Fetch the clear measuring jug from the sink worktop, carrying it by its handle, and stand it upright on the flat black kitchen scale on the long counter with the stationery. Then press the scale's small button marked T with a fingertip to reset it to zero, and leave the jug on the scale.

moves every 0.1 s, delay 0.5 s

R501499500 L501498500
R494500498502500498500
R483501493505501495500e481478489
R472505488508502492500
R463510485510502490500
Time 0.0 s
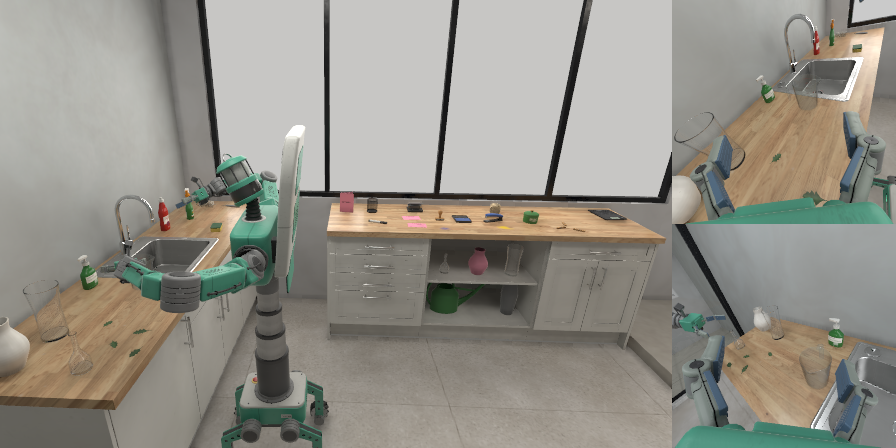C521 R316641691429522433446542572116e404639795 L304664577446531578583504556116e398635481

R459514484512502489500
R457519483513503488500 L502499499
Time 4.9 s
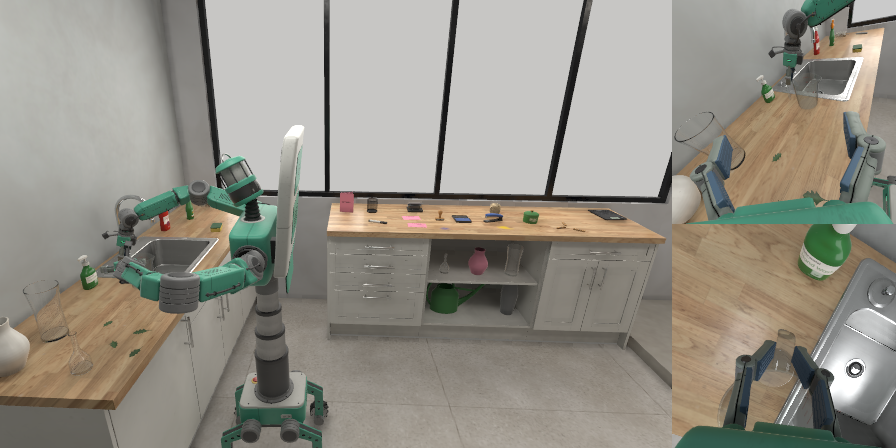C521 R249701667472596493479501598023e334633717 L304665577446531578583504556116e398635481

R522482546500501499500
R522484546500505499500
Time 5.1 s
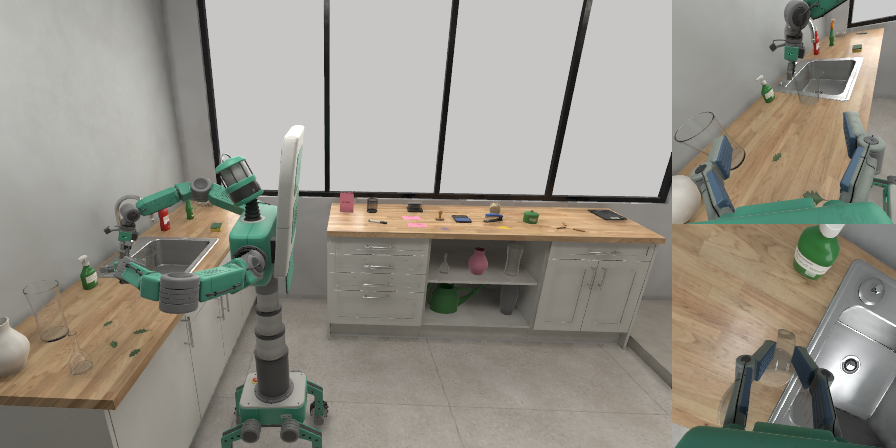C521 R251696670471596493479501598023e336630720 L304664577446531578583504556116e398635481

R523485546500508499500
R523486546500511499500e524488527
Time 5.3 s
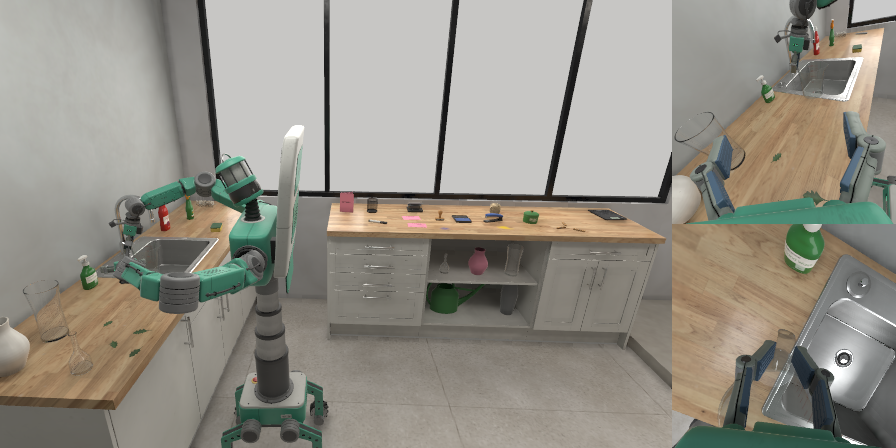C521 R255691678471596493479501598023e339626727 L304664577446531578583504556116e398635481

R523487546500513499500
R523487546500514499500
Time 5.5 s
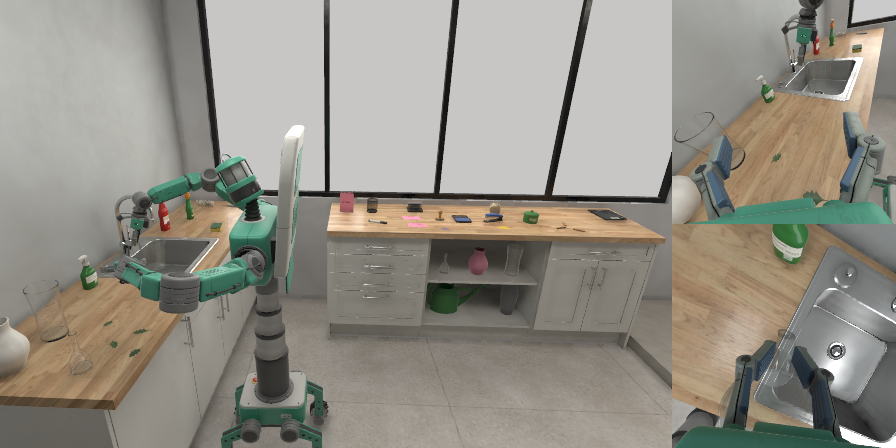C521 R259687688471595493479501598023e344622737 L304664577446531578583504556116e398635481

R523489547501515499500
R523489548501516499500
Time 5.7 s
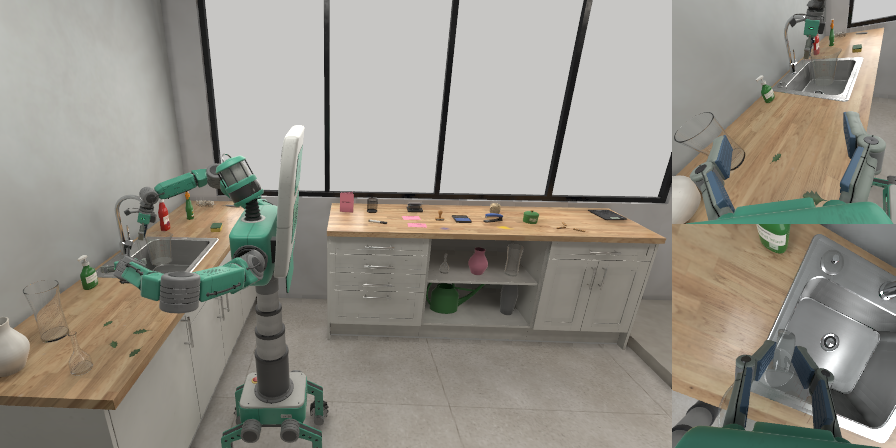C521 R264684698471596494483502599023e349619745 L304664577446531578583504556116e398635481

R523489548500516499500
R523490547500517499500
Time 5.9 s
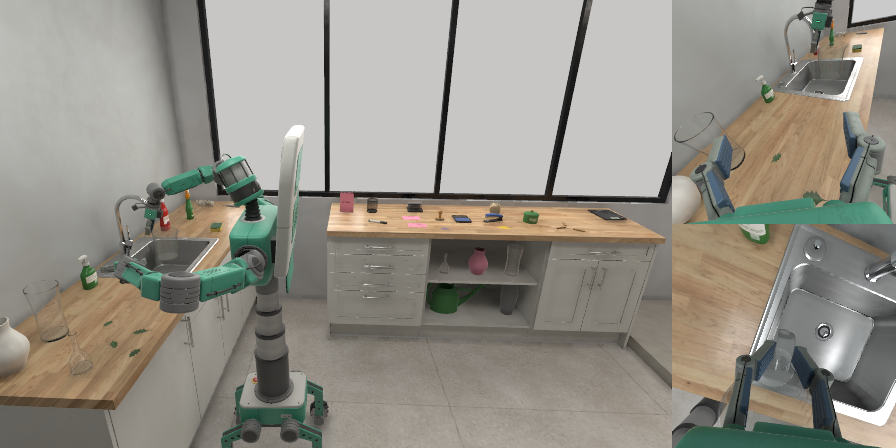C521 R268681707471596496492502600023e355616752 L304664577446531578583504556116e398635481

R523491547501517499500
R523491547501517500500
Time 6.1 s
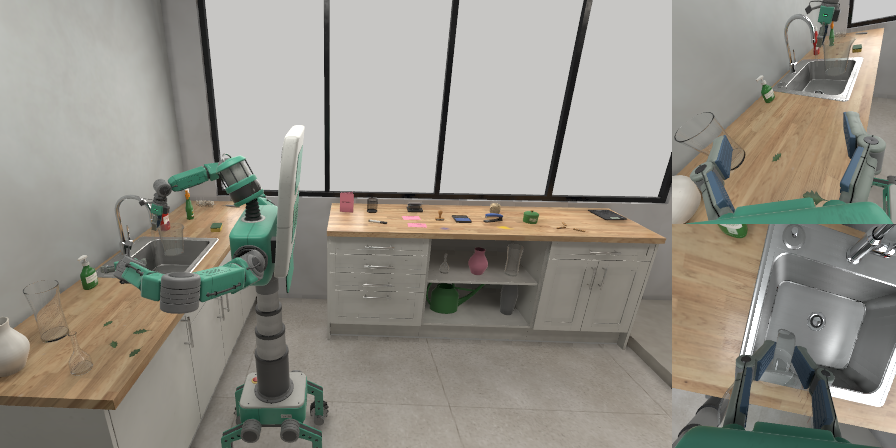C521 R273679717471596499502502600023e361614758 L304664577446531578583504556116e398635481

R523491547500517500500
R523491547500517499500
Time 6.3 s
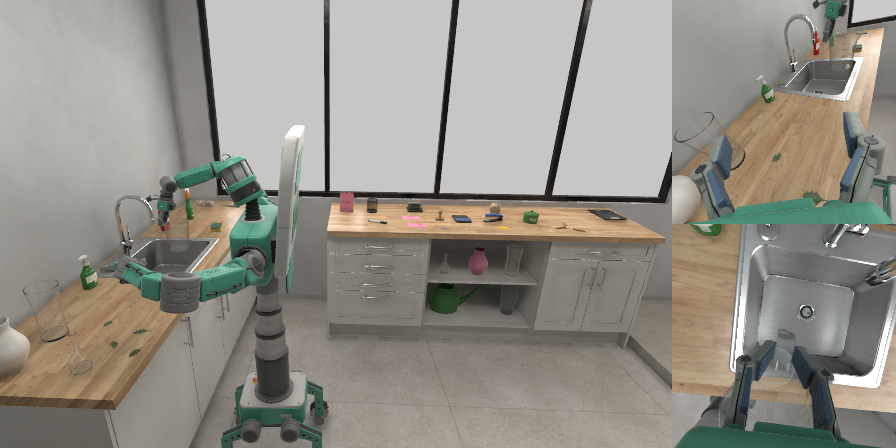C521 R278677728471596503515502599023e367613764 L304664577446531578583504556116e398635481

R523491547500516499500
R523491547501515500500
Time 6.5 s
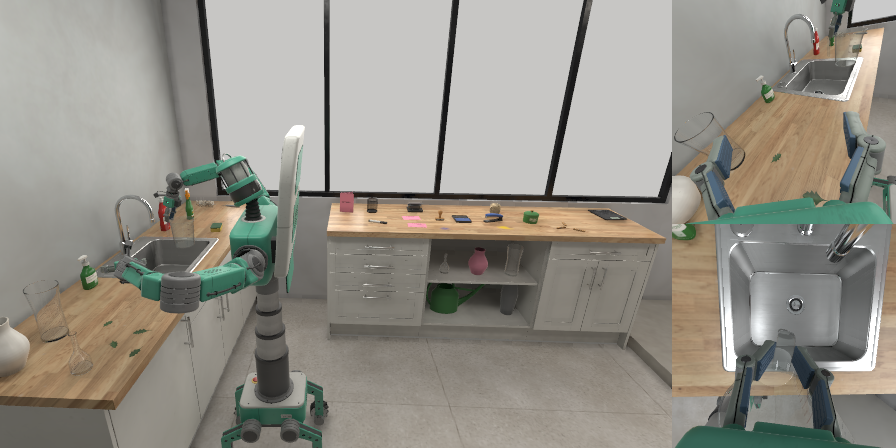C521 R283675738472596506527502596023e373613769 L304664577446531578583504556116e398635481

R523492546501514500500
R523492544500513499500
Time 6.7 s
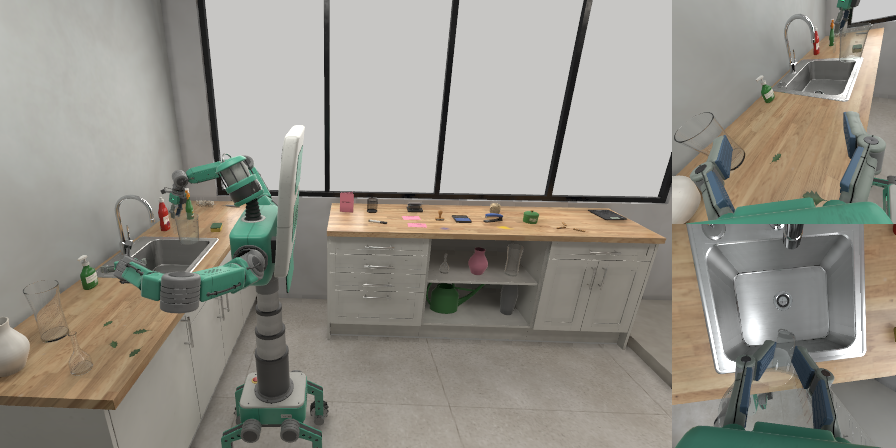C521 R287674748473596510539502592023e380614774 L304664577446531578583504556116e398635481

R521492541500511499500e514521516
R517493535501509499500e509529517
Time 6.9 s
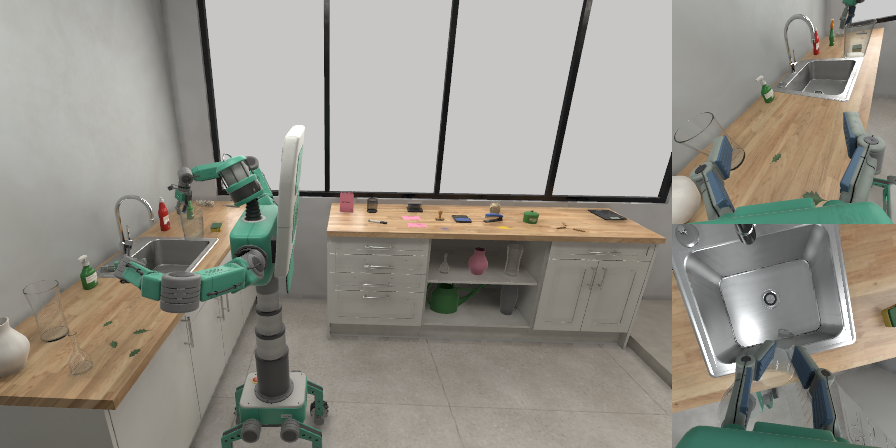C521 R292672758474596513550502587023e385615778 L304664577446531578583504556116e398635481

R514495528501507500500e505528514
R509496516
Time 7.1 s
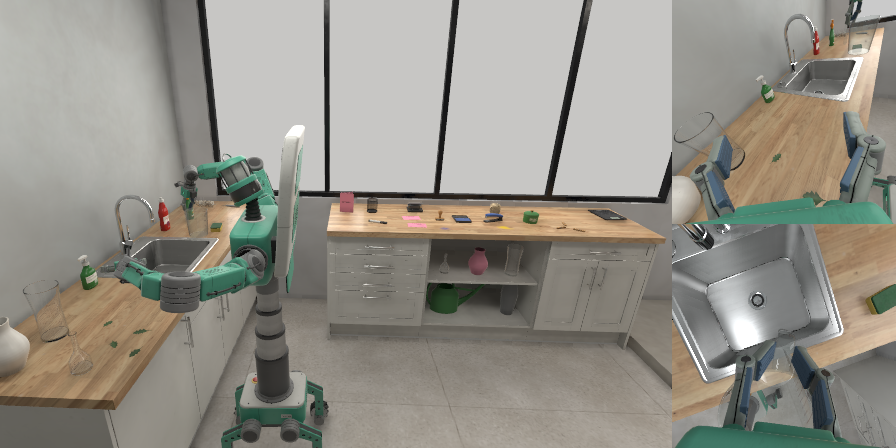C521 R297671768475596516559502581023e391617782 L304664577446531578583504556116e398635481

hold
hold
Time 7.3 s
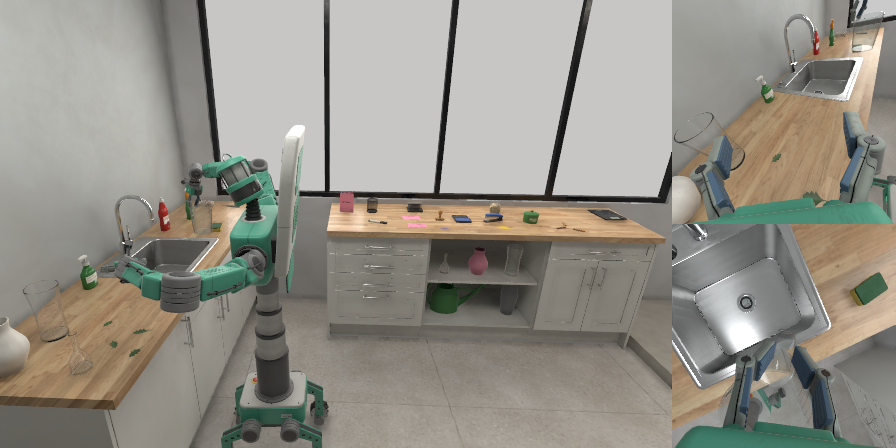C521 R302670778477596517566502575023e396620785 L304664577446531578583504556116e398635481

R501497498500500499500
hold
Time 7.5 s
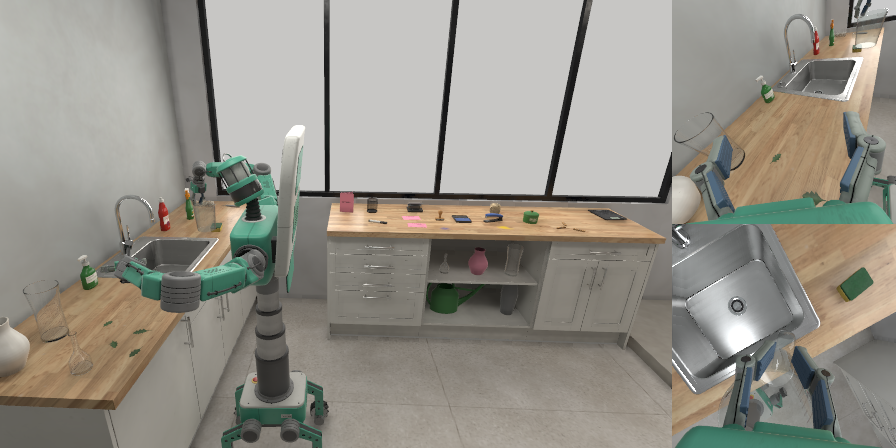C521 R305669785479596519570501571023e399627789 L304664577446531578583504556116e398635481

R501498499
hold
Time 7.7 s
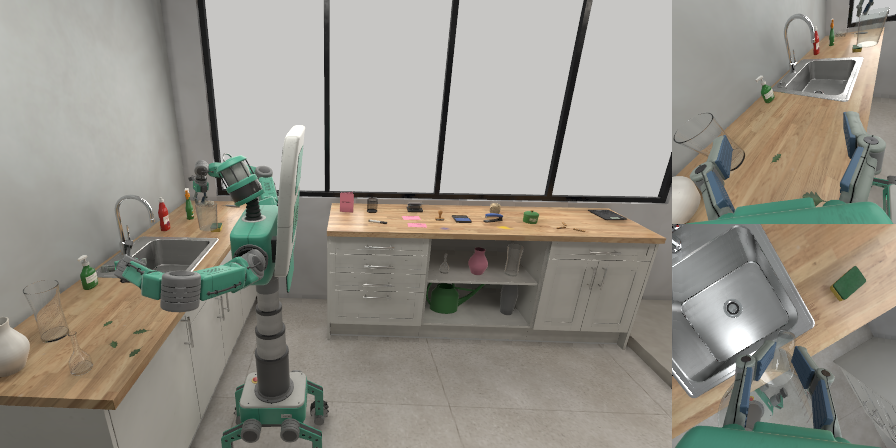C521 R306669788479596520571502570023e400631792 L304664578446531578583504556116e398635481

B496498497
B490495493
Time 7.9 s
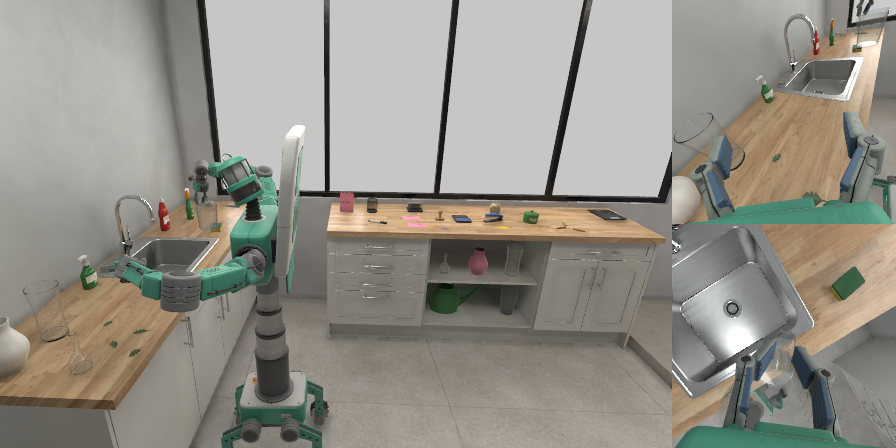C521 R306669788479596520572501570023e400631792 L304664577446531578583504556116e398635481

B483492488
B476488482
B468485477
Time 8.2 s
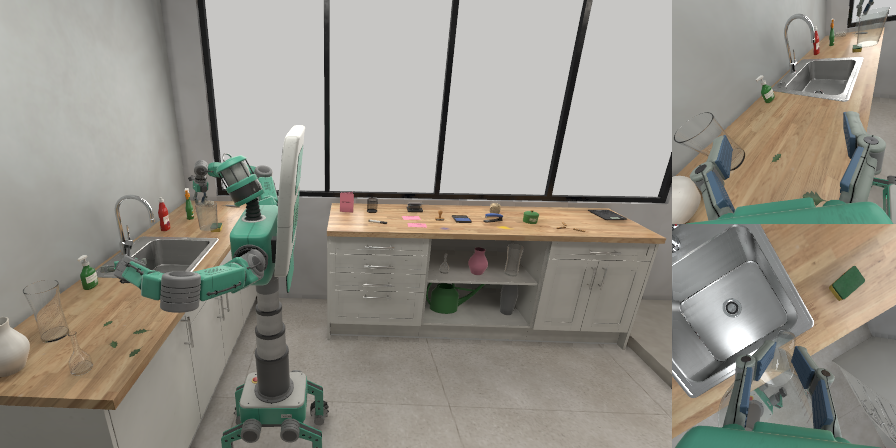C521 R306669788479596520572501570023e400631791 L304664577446531578583504556116e398635481

B462482473
B456480469
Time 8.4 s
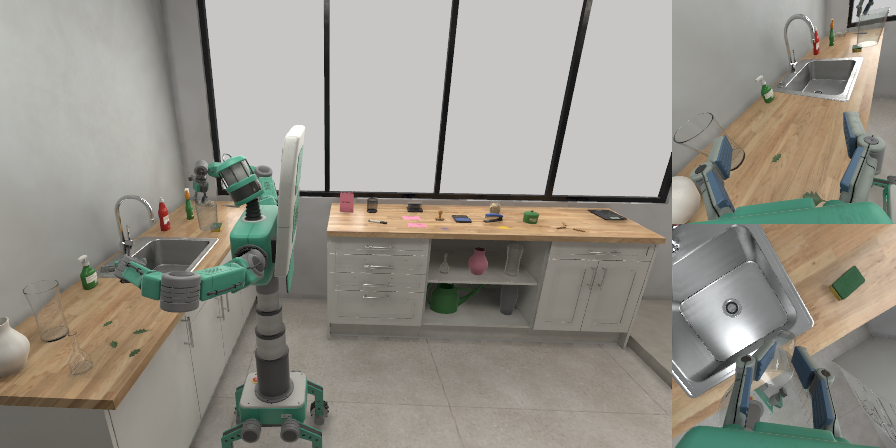C521 R307669788480596520572501570023e401631792 L304664578446531578583504556116e398635481

B451478465
B446477461
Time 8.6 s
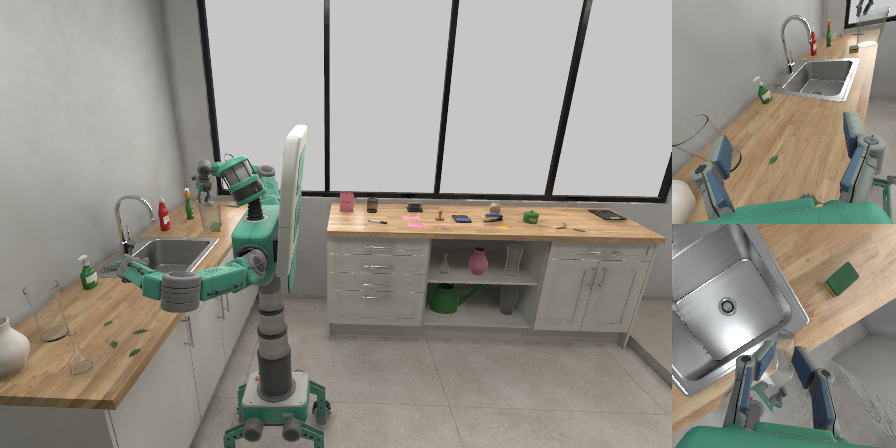C521 R312669791480596521573500568023e407631794 L306665581448531579584504554116e399635483

B442476458
B439474456
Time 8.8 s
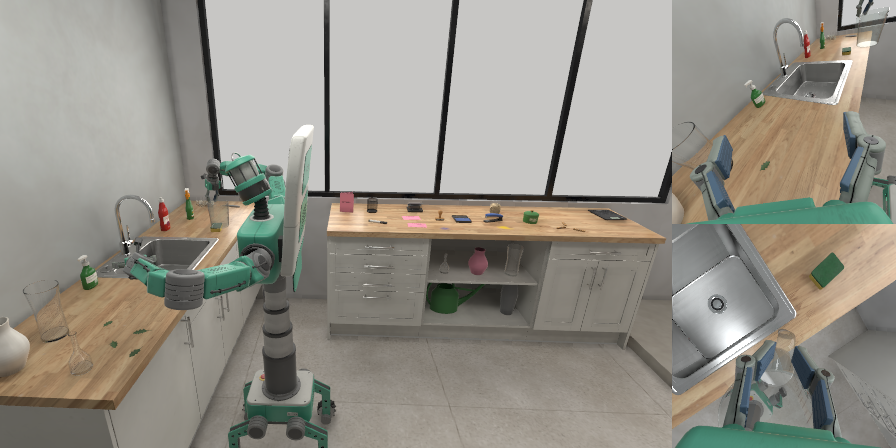C521 R324668798481596521575501566023e419631798 L311665588450531581586504551116e400635487

B437473454
B435472453
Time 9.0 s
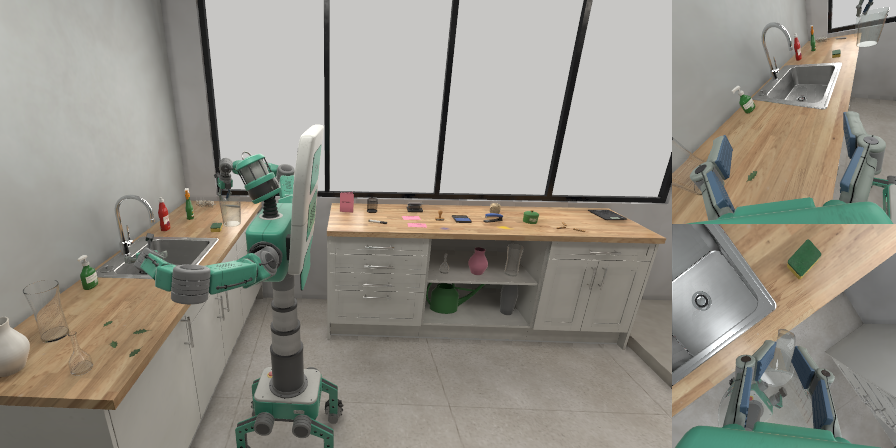C521 R341669808482596522578501562023e436631802 L318664599454531583588504547116e402635493

B435472453
B435471453
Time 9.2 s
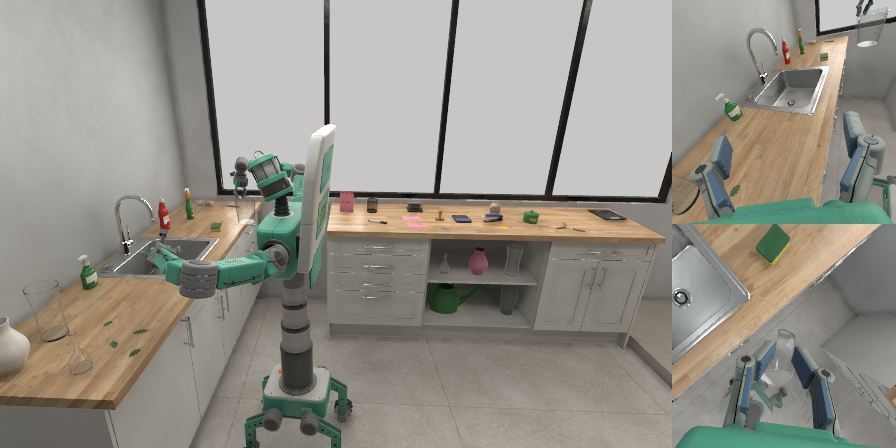C521 R363669818483596523582501558023e457631807 L328664611459531586591504542116e406635500

B436472454
B437473455
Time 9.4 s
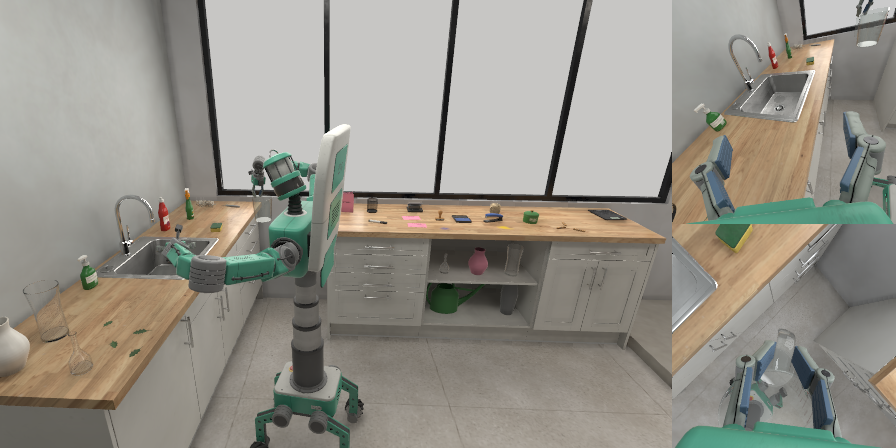C521 R389669828484596524585501552023e481631810 L340664623465531588593504536116e410635508

B440474457
B444475459
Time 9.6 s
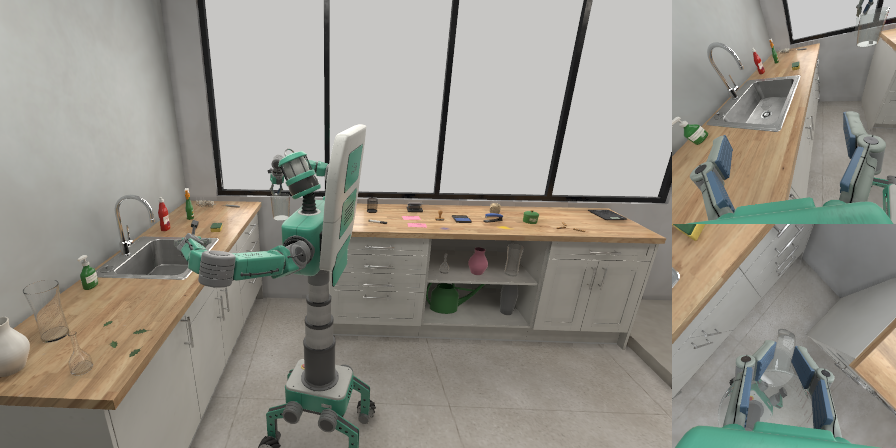C521 R416669837486596525589501546023e508631812 L353664636471531590596504529116e414635516

B449478463
B453480466
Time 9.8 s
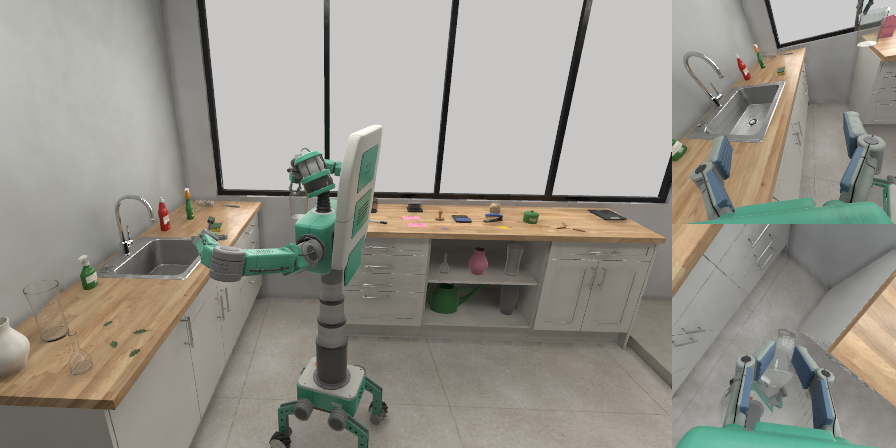C521 R445669843488596526592501539023e534631812 L368664648478532592597504522116e420635523

B458481470
B465484474
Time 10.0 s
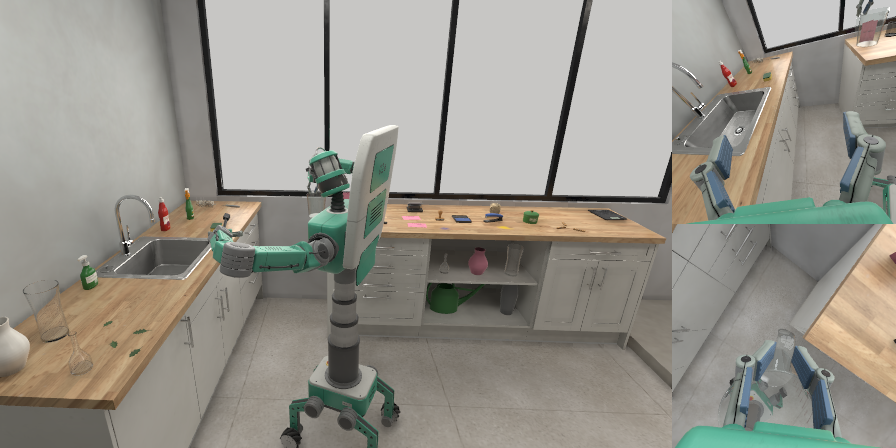C521 R473669848489596526594501533023e559631811 L382664658484532594599504515116e426635530

B472487479
B479490484
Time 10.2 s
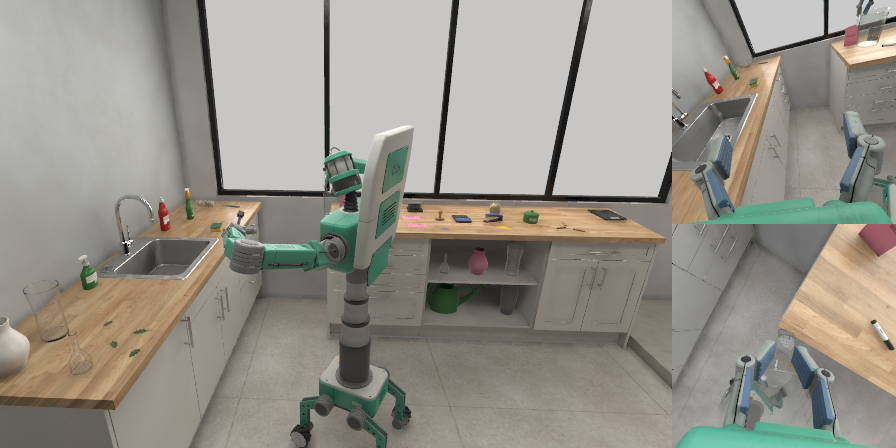C521 R499669850491596527596501527023e582631808 L396664666490531594599504509116e432635536

B485493489
B493496494
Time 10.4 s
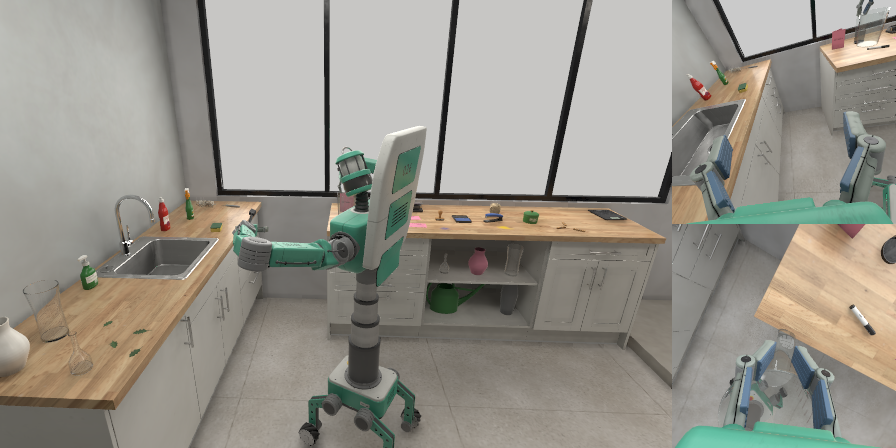C521 R520669851493596528598501522023e601631804 L408664673495532595600504504116e437636540

B498498499
B498498500
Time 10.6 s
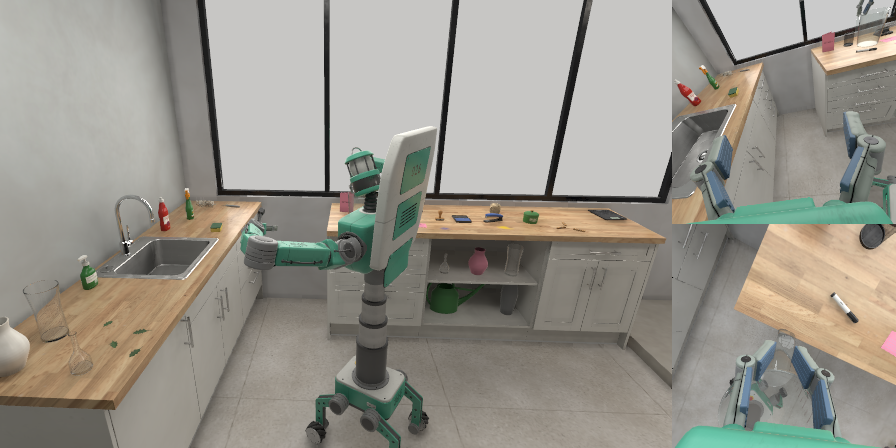C521 R537669850494596528598501518023e616631800 L418664677499531595600504500116e441636544

B496495500
B494492499
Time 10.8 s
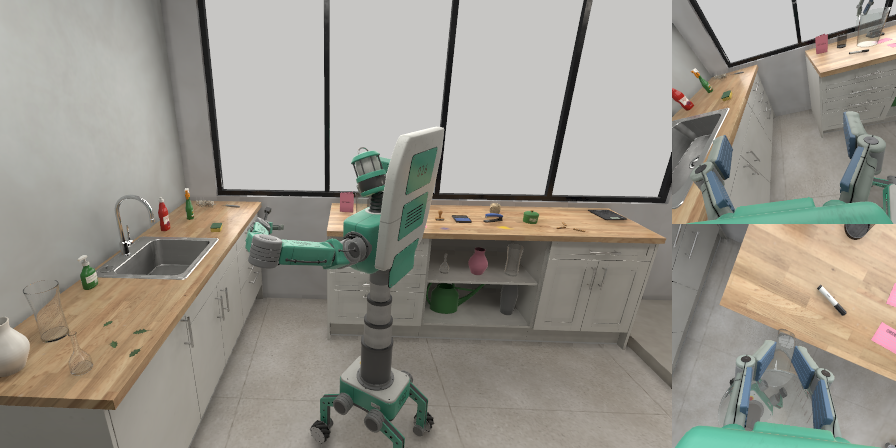C521 R547669850494596528599501516023e625631798 L423664679501531595600504497116e443636546

B491489499
B489486499
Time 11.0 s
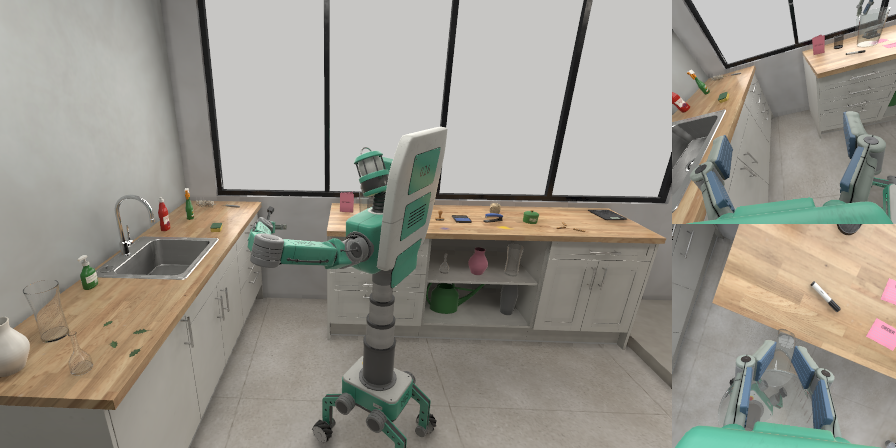C521 R551669850495596528599501514023e629630797 L426664681502531595600504496116e444636547

B487483498
B485481498
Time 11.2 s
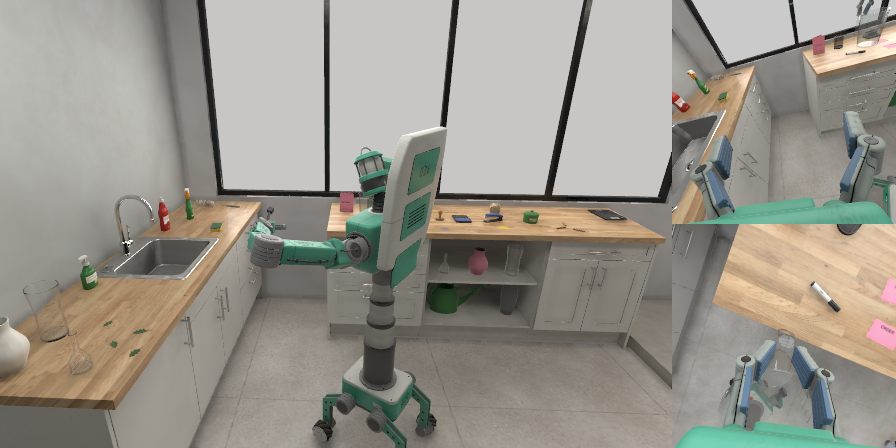C521 R551669850495596528599501514023e629630797 L425665681502531595600504496116e445636547

B483479498
B481477497
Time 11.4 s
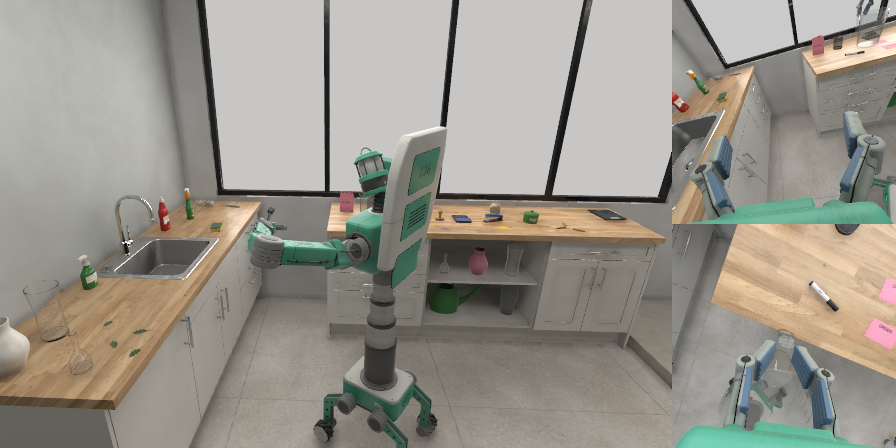C521 R553668849495596528599501514023e631631797 L427665680502531595600504496116e446635548

B478475497
B476472497
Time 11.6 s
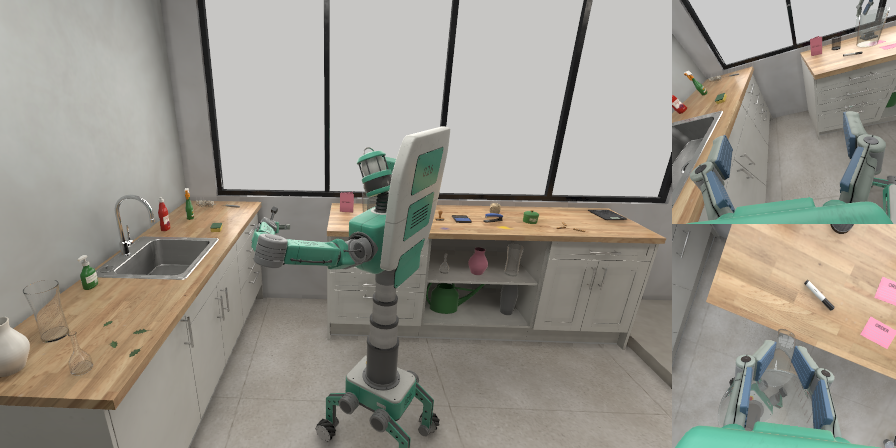C521 R557668850495596528599501514023e635631798 L431664682503531595600504496116e450635549

B475469496
B473467496
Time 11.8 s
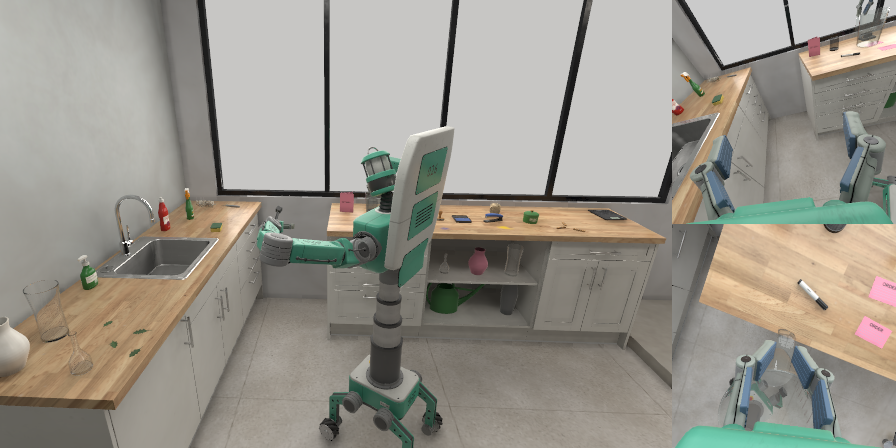C521 R563669852495596528599501514023e641631800 L436664684503531595600504496116e454635551

B471465496
B470463495
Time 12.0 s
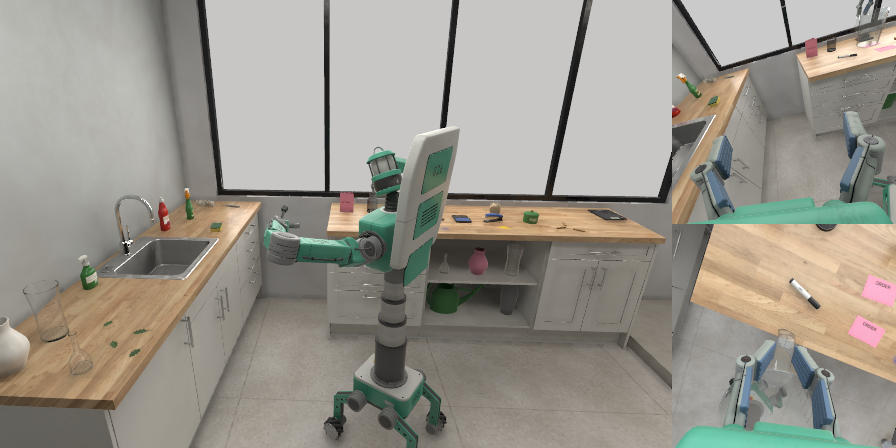C521 R570669854495596528599501513023e648631801 L443664686503531595600504495116e460635553

B468461495
B466459495
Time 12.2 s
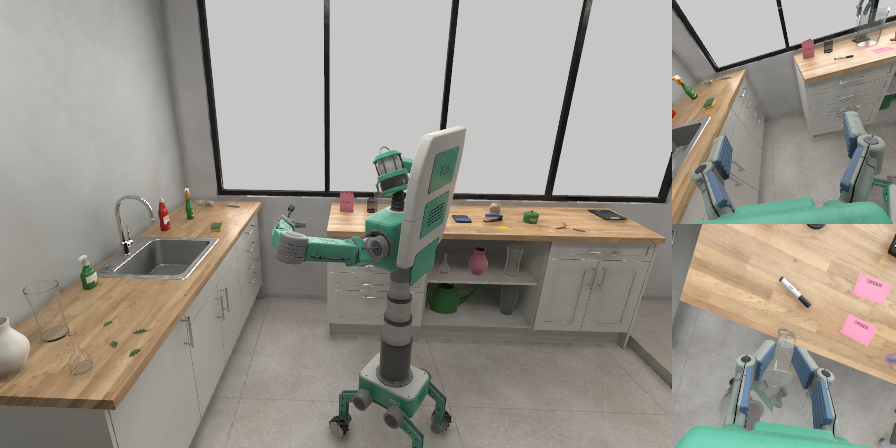C521 R578669856496596528599501513023e656631803 L450664689504531595600504495116e467635555

B465457495
B463455495
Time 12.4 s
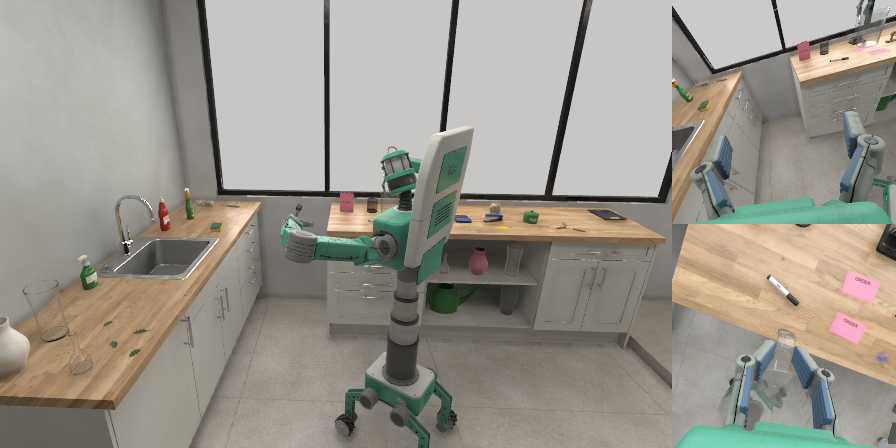C521 R588668858496596528599501512023e666631804 L459664692504531595600504494116e476635559

B462453495
B460451494
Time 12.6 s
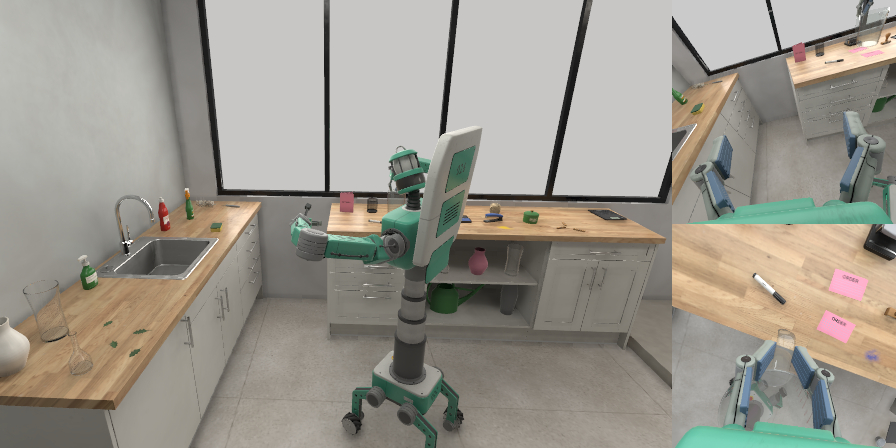C521 R600669861496596528599501512023e677631806 L470664695505531595600504493116e485635562

B459450494
B458449494
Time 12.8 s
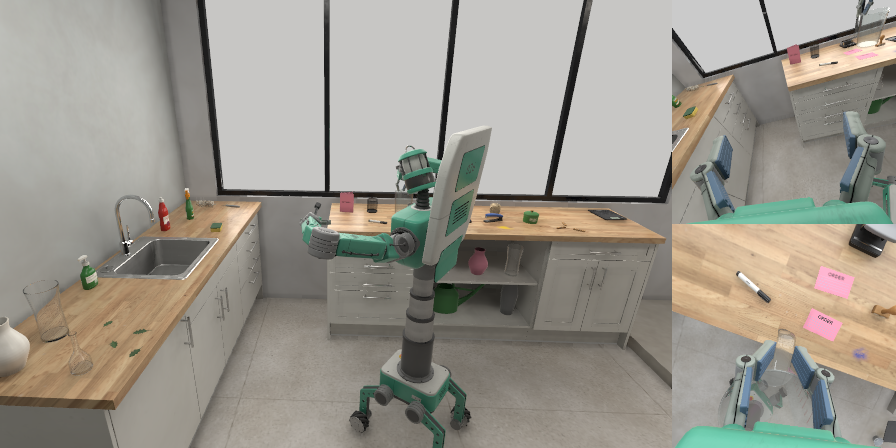C521 R612669864496596528599501511023e689631809 L481664699506531595600504493116e495635566

B457448494
B456447493
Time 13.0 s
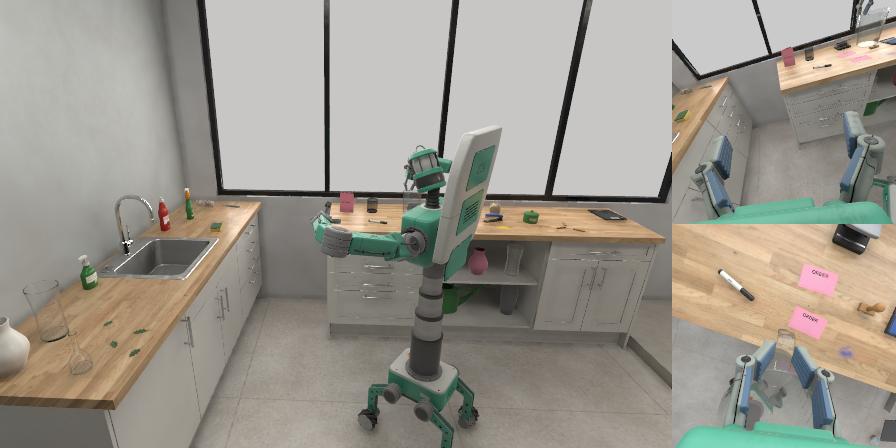C521 R626669866496596528599501510023e702631811 L493664703506531595600504492116e507635569

B455446493
B454444493
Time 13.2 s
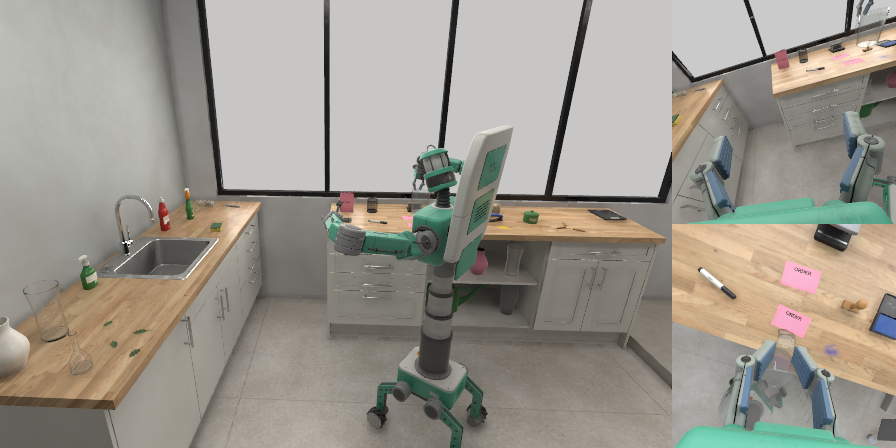C521 R641669869497596528600501509023e717631813 L507664707507531595600504491116e519635574

B454443494
B454443494
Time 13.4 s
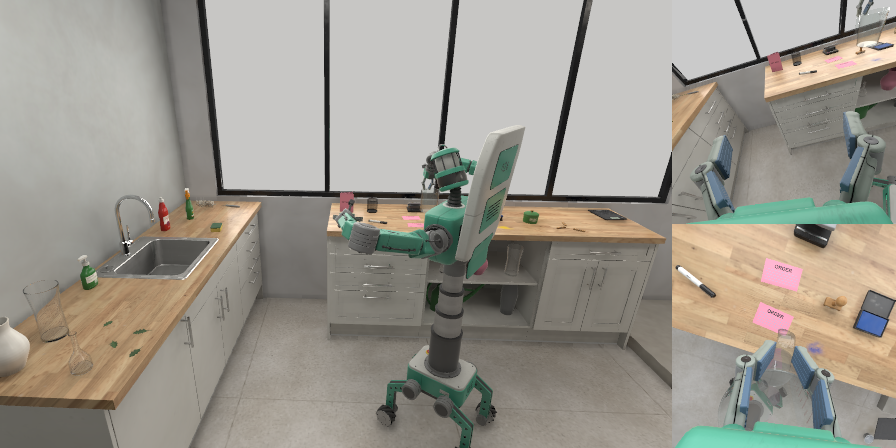C521 R657669873497596528600501508023e732631816 L522664712508531595599504490116e532635578

B453442493
B452442493
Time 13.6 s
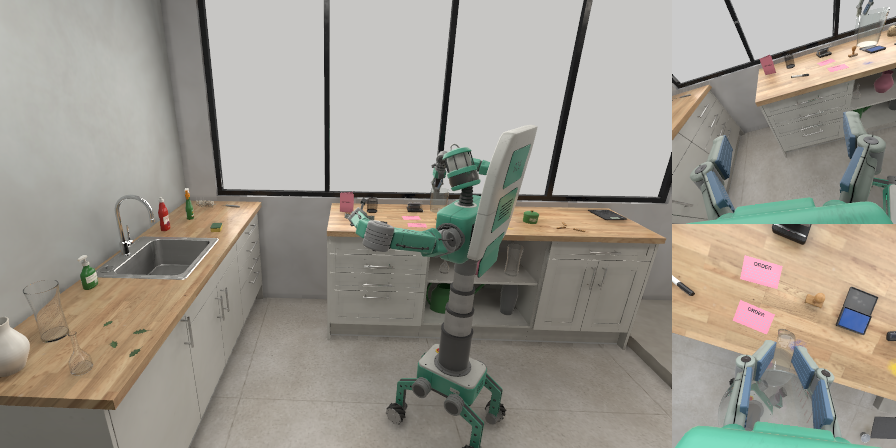C521 R674669876497596528600501507023e748631818 L537664716509531595599504489116e546635582

B451441493
B451441493
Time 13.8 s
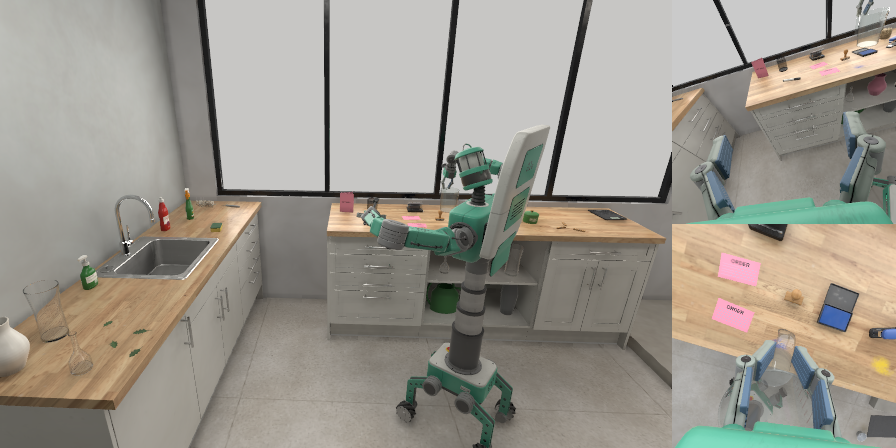C521 R691669878497596529600501506023e765631820 L552664720510531594599504488116e560635586

B451441493
B452441493
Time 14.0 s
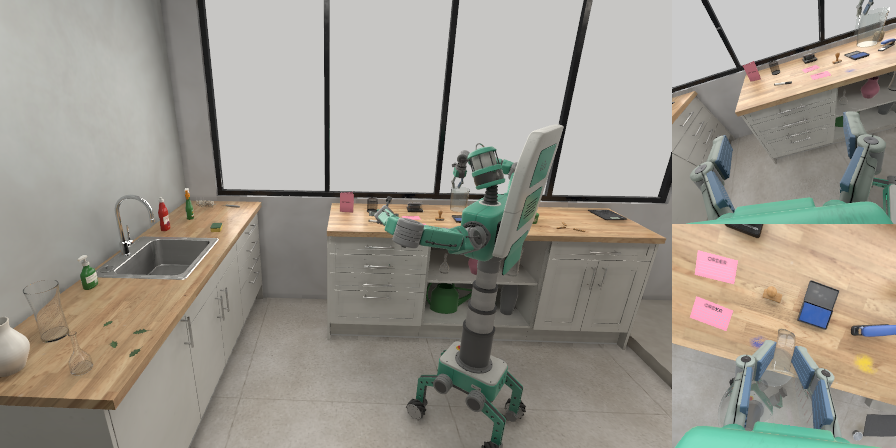C521 R709669882498596529600501505023e782631822 L569664725511531594599504487116e575635590

B452441493
B451441493
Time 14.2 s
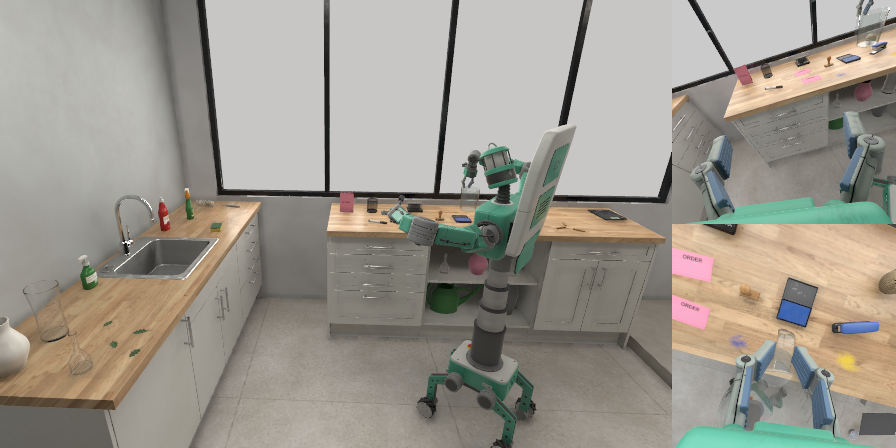C521 R727669885498596528600501504023e800631824 L585664729512531594599504486116e591635595

B452442493
B452442493
